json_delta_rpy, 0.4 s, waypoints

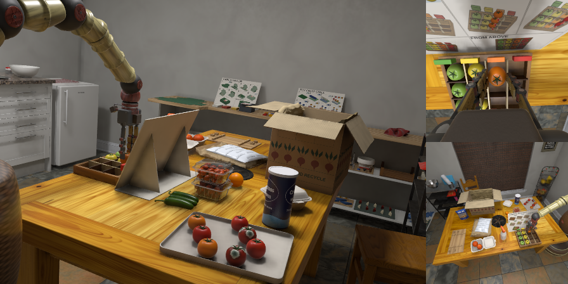R 737 232 882, 0 -1 -100, -96 -27 0, 46. Base. Camera -201 -967 1302, 76 62 -22, 65 -76 11

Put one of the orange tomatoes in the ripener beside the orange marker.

{"arm": {"position": {"x": 1.4, "y": -2.3, "z": -0.5}, "grip": 0.32}, "base": {"forward": 0.0, "left": -0.1, "turn_left": 0.0}}
